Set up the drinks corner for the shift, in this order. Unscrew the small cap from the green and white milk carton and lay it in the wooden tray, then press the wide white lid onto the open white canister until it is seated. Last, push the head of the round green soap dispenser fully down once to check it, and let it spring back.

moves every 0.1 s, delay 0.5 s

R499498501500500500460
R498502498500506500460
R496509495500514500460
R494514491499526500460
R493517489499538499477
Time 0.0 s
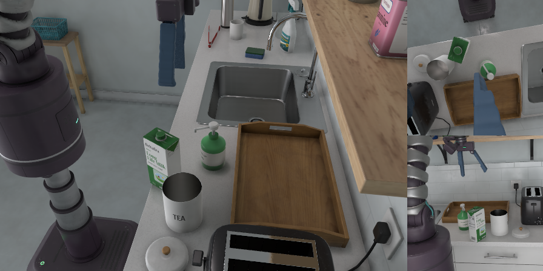C539 R484605447500600500514499599116e430509464

R491518489499546499500
R492516490499547499500
R494514491499547499500
R494514492499548499500
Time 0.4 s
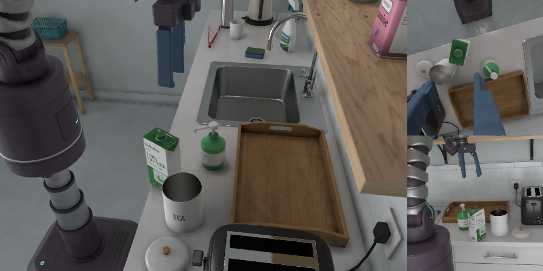C539 R483609445500600500535500594055e430510463

R494513492498548499500
R494512493498548499500
R494512494499549499500
R495511494499548498500
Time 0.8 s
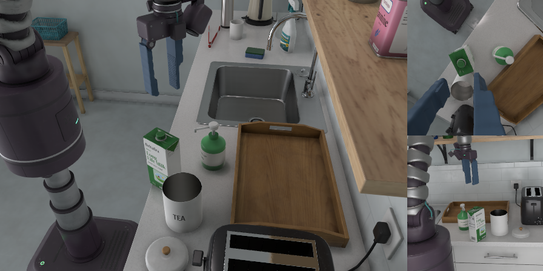C539 R480617440500600499587500549052e430513461

R496510494498544498500
R496509494498538498500
R495511494499534498500
R494515493499532499500
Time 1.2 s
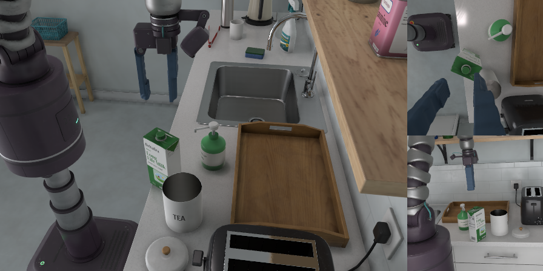C539 R478624437500600498597500477052e432516462

R493521490499534499500
R492527488499540498500
R492525489499537497500
R494520492498530498500
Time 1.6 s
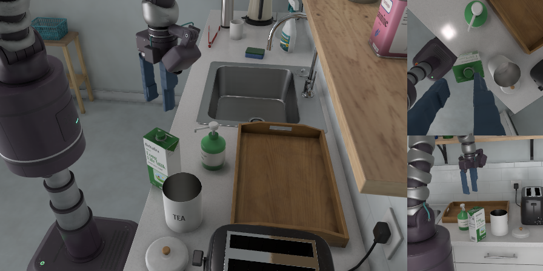C539 R476629434500600496566497425052e433518462

R497510496498517499500
R498503500499506499500
hold
hold
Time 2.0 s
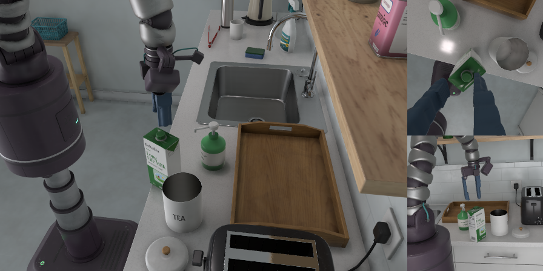C539 R473640429500600496516496401052e436525460

hold
hold
hold
R498497501
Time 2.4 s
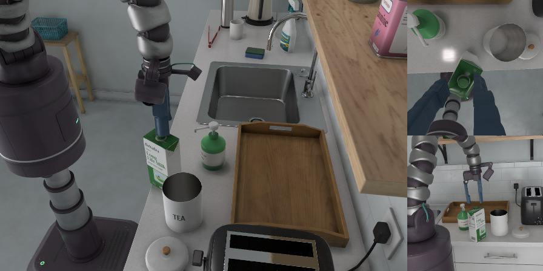C539 R473644428500600495500495400052e436527460

hold
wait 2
R497508505
R495516508500500500490
R497517507
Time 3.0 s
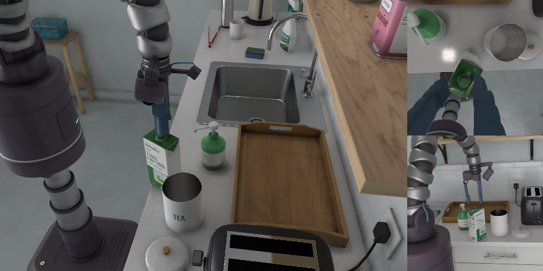C539 R473643428500600494501494400052e436527460

R499512504
R499507502
R499504502
R500503501
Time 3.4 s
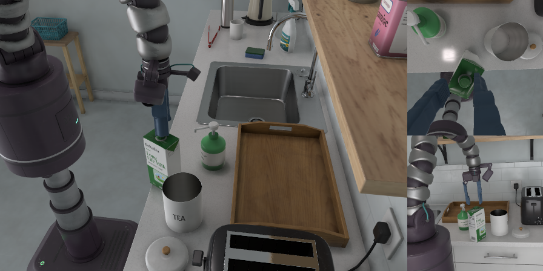C539 R472647429500600495501495400051e437528461

R499502501
R499502500
R499501500
hold
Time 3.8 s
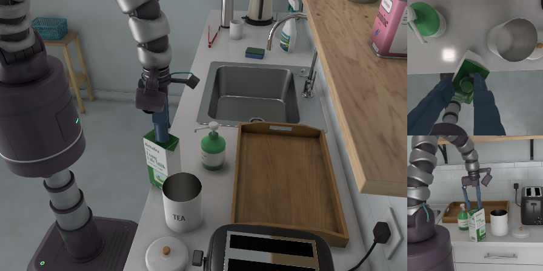C539 R472652430500600495501495400042e438531461

R499500501
hold
hold
hold
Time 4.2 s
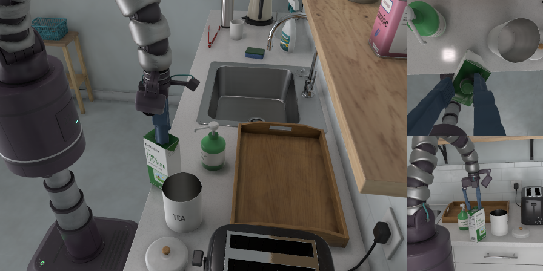C539 R472653430500600495501495400042e439532460

hold
R500500500
R500501500
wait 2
R499499501
R498497502500500500492
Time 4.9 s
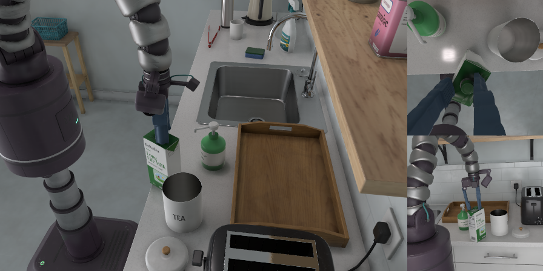C539 R472653430500600495501495400042e439532460

R498497503
R499498503500500500460
R499499503500500500466
R499499502
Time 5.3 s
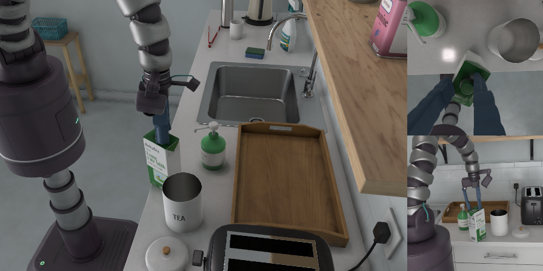C539 R472653430500600495501495400042e439532460

hold
hold
R499503502
R499507502500499500500
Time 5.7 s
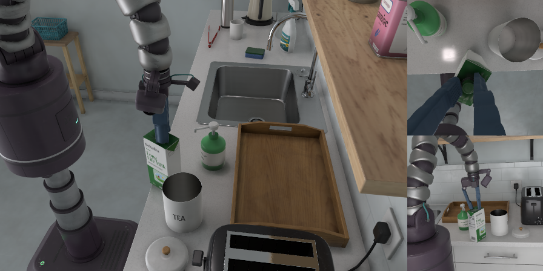C539 R472653431500600494501494400026e439532461

R499508502501493500500
R500508502501487500500
R500507503500481500500
R500507503500476500500
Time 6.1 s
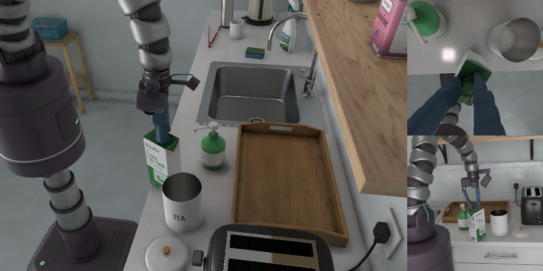C539 R472653431500600494501494400025e439532461

R501507504500471500500
R501506504500466500500
R501505505501460500500
R500504506501459500500
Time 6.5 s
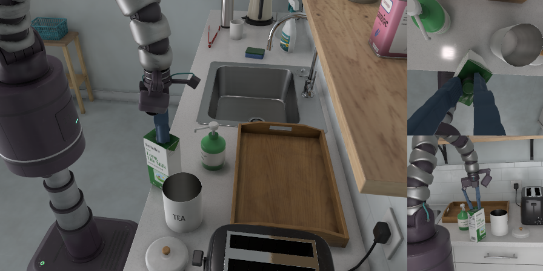C539 R472653431501600494518494402025e439531460

R499504504500473500500
R498504502500490500500
hold
hold
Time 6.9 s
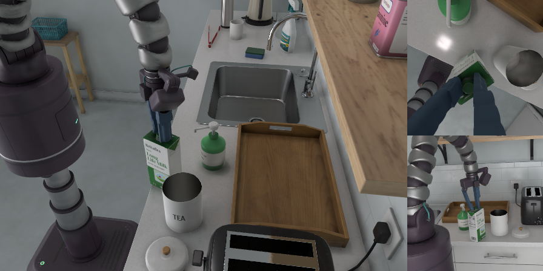C539 R474653433503600495562494422025e437530458

R498505502501488501500
R498506504501475501500
R498506505501466500500
R497505506501461500500
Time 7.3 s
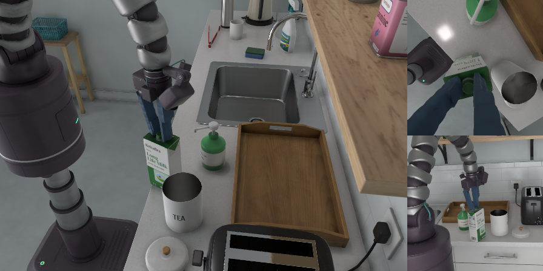C539 R474653434505600496579494439025e436530456

R496505506500454501500
R495505506500450501500
R494505506501447501500e496506486
R493505505501447501500
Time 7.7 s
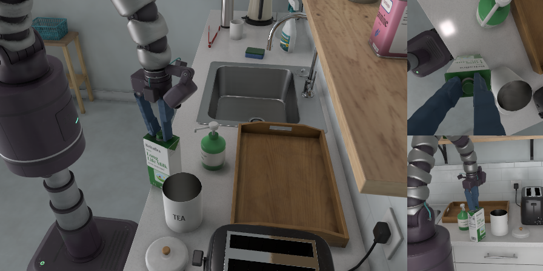C539 R474653435506600498594494466025e435529454

R492505503500447501500
R492505502500447502500
R492505501500447502500
R492505499500447501500
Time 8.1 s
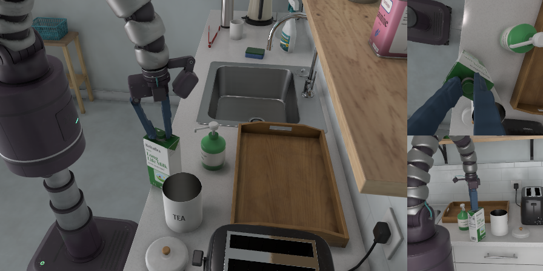C539 R473653437506600501592494538025e431529449

R492505498500446501500
R493504497499447501500
R494504496499448501500
R495504495499448501500
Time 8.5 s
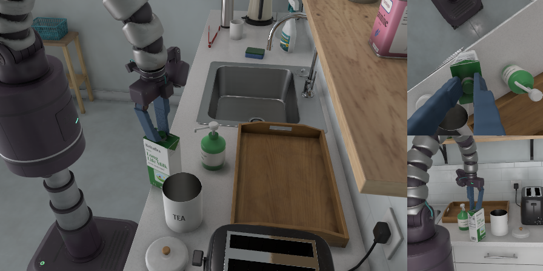C539 R470653438503600505538495592025e428531444

R496504494499447501500
R497504493499446501500
R499504493499446500500
R500504494499447500500
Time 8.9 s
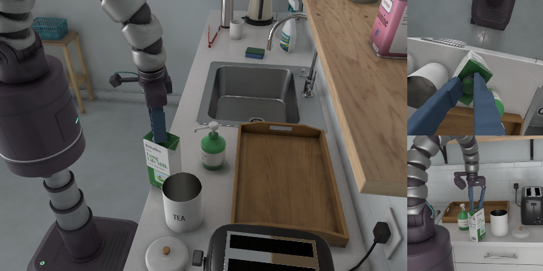C539 R467652437499600505459495591025e426534440

R501504494499448500500
R503504494499448500500
R504502495499447500500
R505500496499451500500
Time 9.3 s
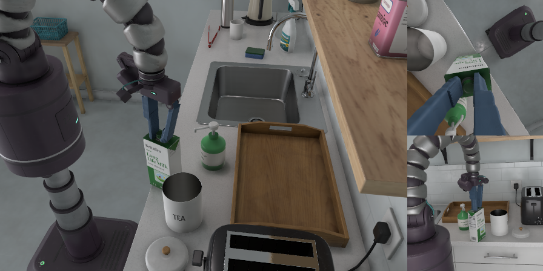C539 R466652434496600503406495534025e425536439

R503496498499468500500
R501490499
R499482500
R499480501
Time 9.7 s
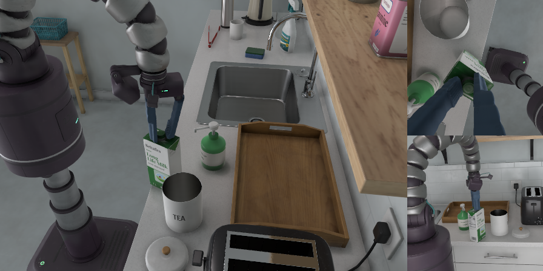C539 R468652432495600499410495457025e426537440

R499487501
hold
R498499501
hold
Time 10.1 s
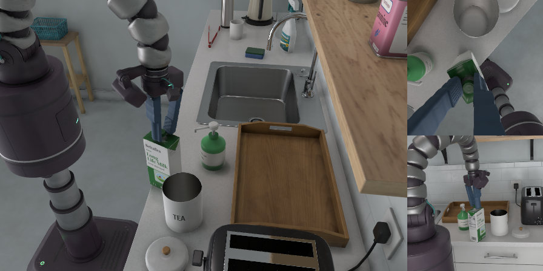C539 R469649431496600496425495434025e424535441

R498498501
hold
R499498501
R499497501
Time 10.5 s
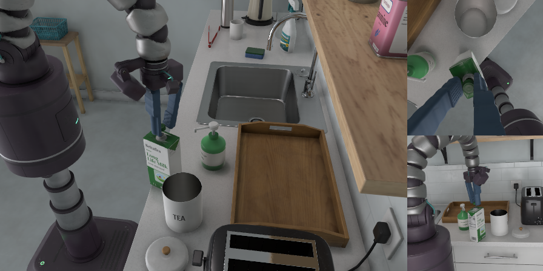C539 R469646431496600496425495434025e424533441

hold
hold
hold
R510498499499499499500
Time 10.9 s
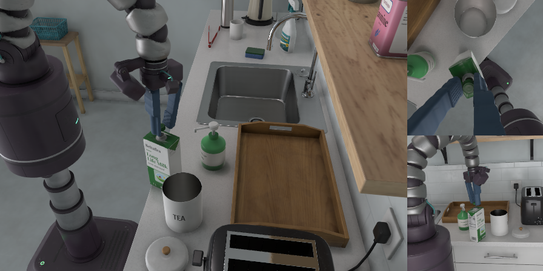C539 R469646431496600496425495434025e424533441

R523498496498499497500
R538501492497498495500
R550504488494497492500
R557508487492497489500
R558513488491496488500
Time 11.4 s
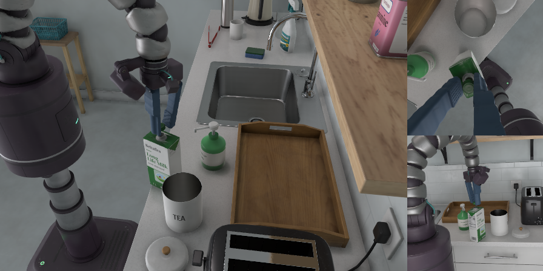C539 R469645431496600496425495434025e425533442

R559517486489495486500
R557522486488494485500
R554525487489495484500
R552527486490495484500e516534507
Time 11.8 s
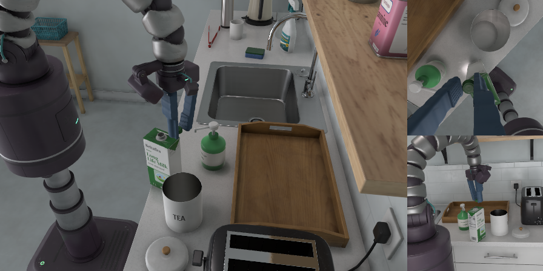C539 R487647426503600493427497432025e438539447

R552529486490495484500e519541509
R551529486489496485500
R550531486489496487500
R549529487490496487500
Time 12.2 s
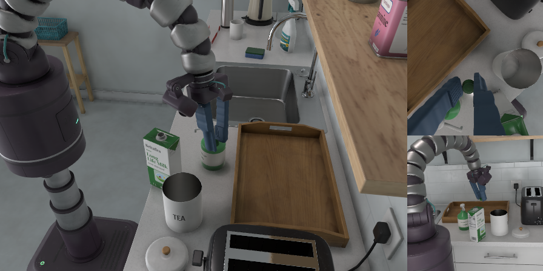C539 R512656421519596481432499427025e450550454

R548528486491496488500
R544528487493496490500
R531528492496497493500
R519525495
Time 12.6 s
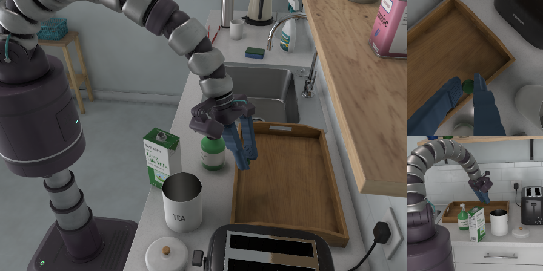C539 R534670415537588470437500423025e462568458

R509521498
R504519498
R503511500
R501507501499500498519
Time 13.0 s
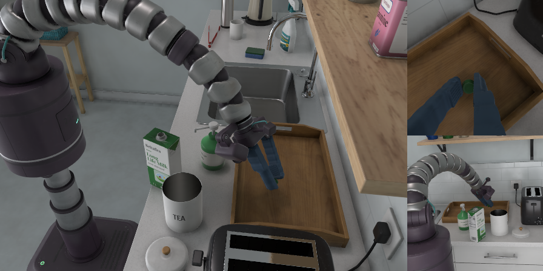C539 R554684410547580464440499420025e472589459

Re499509504
hold
R499498501500500500500
hold
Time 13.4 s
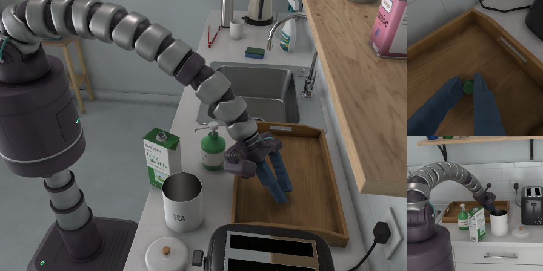C539 R558693408550578463441500419025e474598458

R498498500
hold
hold
R499499500
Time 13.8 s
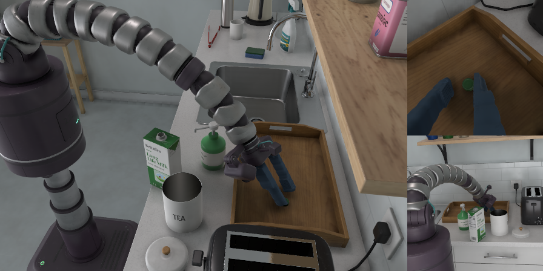C539 R558695408551577463441500420044e474600459

hold
hold
R496485501
R492472500500500500508
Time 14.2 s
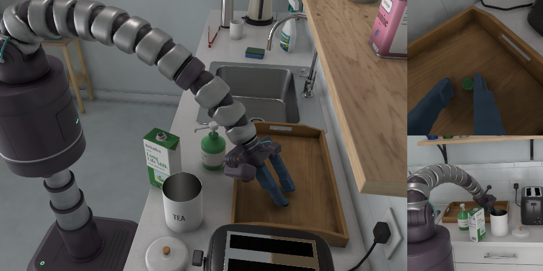C539 R558695408551578463441500419044e473600459

R480463494501502501500
R469461488503504501500
R457465482505506502500
R451469478506508503500
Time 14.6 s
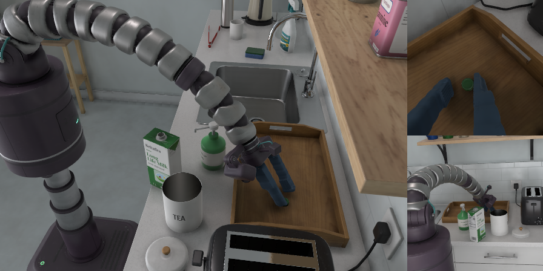C539 R558695408551578463441500420044e473598459

R449470476506510504500
R446472476507512505500
R445473477508513505500e468471479
R445471476508514505500e469469476
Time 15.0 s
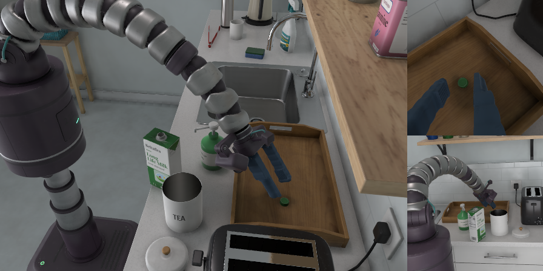C539 R547680405550578463438502422052e464579454

R445471476507515505500
R444471474507515506500e473468475
R443474476508516506500e475471476
R443477476508517506500
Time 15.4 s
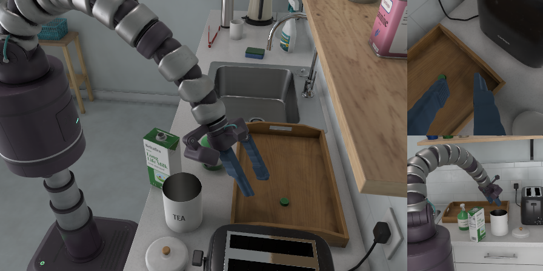C539 R525669395542583464427507432052e448565444

R441487474508520507500
R444500475507522508500e495495486
R455520479506522507500
R465538483505520507500
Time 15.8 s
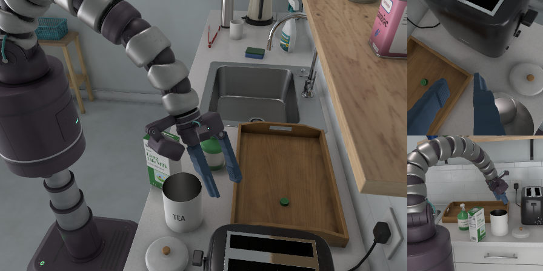C539 R503657385531589466414510449052e433552433

R478549488503516506500
R488551492501512505500
R493541496499507503500
R496526498498504501500
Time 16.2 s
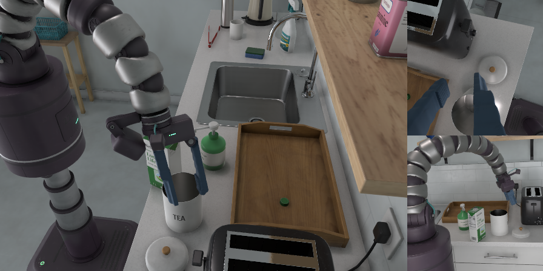C539 R479655374514594470403507477052e427550426

R498512499
hold
R500498501
hold
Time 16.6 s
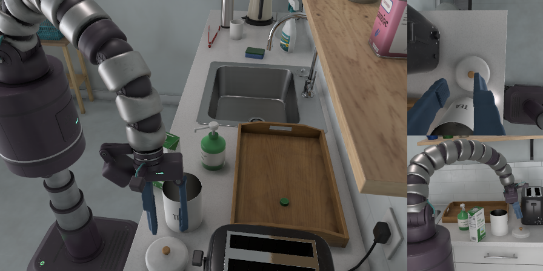C539 R471677369501597474400500498052e438566424

R500499500
R501505496
R502512492500500500489
R502514492
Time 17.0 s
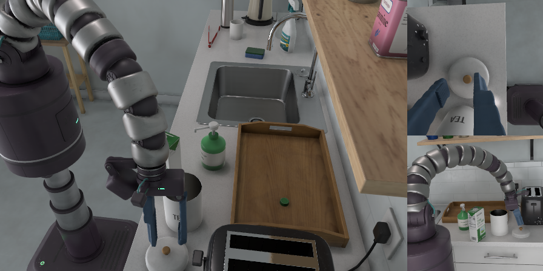C539 R471682369500596473400500501052e439569424

R501514495
R500513497e505516500
R500511499499500500490
R500508501
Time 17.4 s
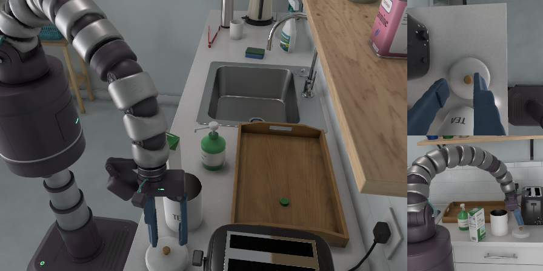C539 R471684367500596473400500501052e441572423

R500505501
R499501501500500499500
hold
hold
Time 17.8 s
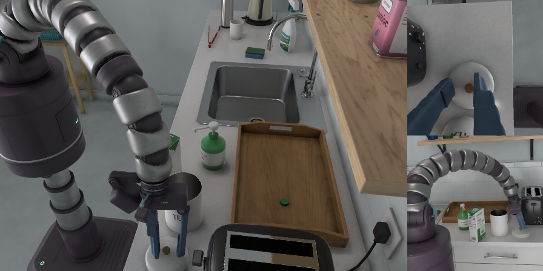C539 R472691365500596473400500501038e444579422

R499499502500500500468
hold
hold
hold
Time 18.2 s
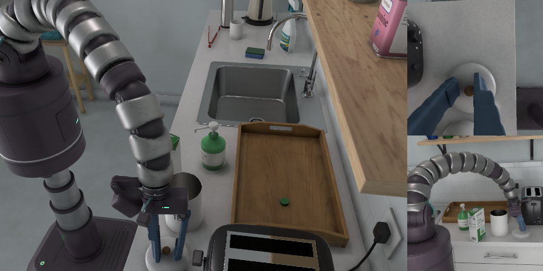C539 R472693364500596473400500501031e444580422

hold
hold
R498487501
R499474501500499500500
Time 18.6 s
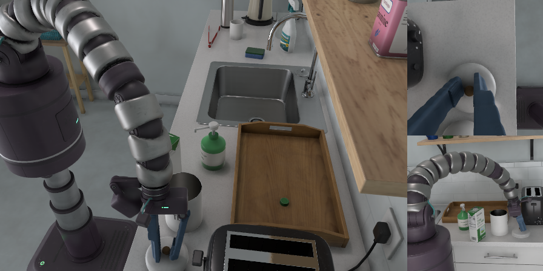C539 R472693365500596473400500501019e444580422

R500458501501496500500
R501447500501492501500e489463499
R503441500502486501500e486459497
R505441500502481501500e485458494
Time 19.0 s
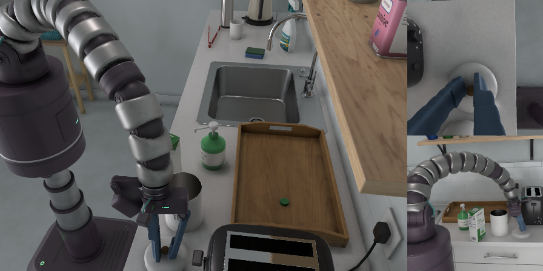C539 R472693365499596473400500501018e443578422

R503450501502479501500e486465494
R504460503502481501500
R506469506501485500500
R508473510500487500500
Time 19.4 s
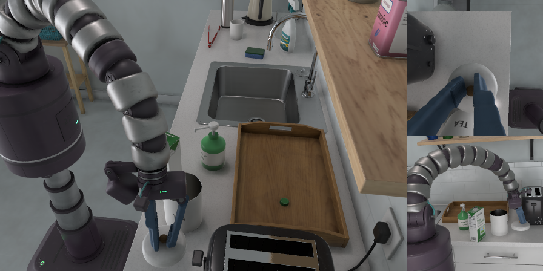C539 R473675365503596473400500491018e437562422

R509478519501488500500
R508484526501487500500
R504487530500486499500
R499488532501484499500
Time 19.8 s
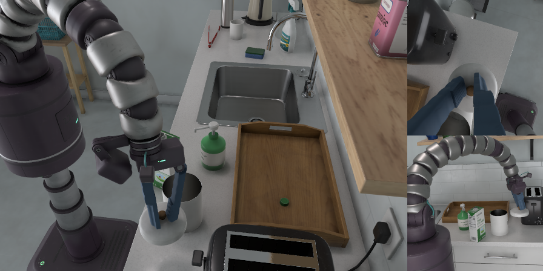C539 R476656366509597476407499463018e431549421

R493495537502482499500
R491503540501482499500
R490510530501487499500
R493513519502491499500
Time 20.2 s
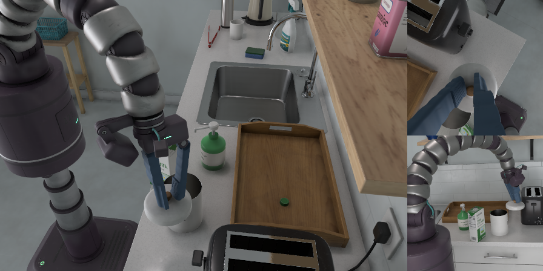C539 R480648374513597477416499446018e428541425

R496508508
R499502503501499500500
hold
R499498502
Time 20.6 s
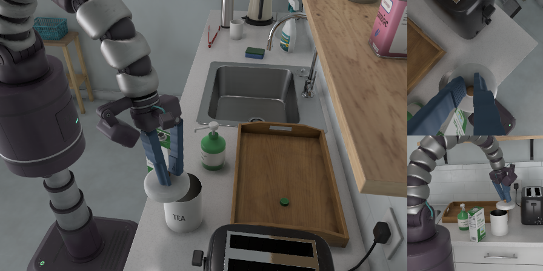C539 R478648390520596480432498427018e421535427

R500498502
R511499505
R523501508
R524505508
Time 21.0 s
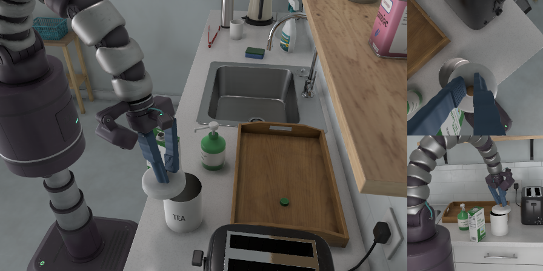C539 R477652392521596483436500423018e420537426

R517511507
R509513504
R502511502
R499509501
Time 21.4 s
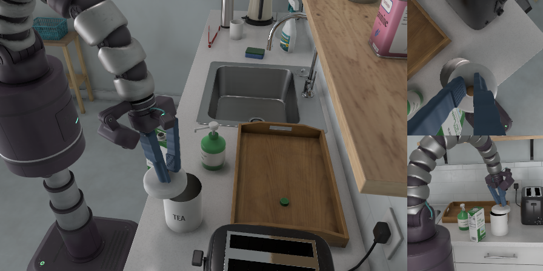C539 R480652394521596484436501423018e424539428

R498509501
R499507501
R499508502
R500509502
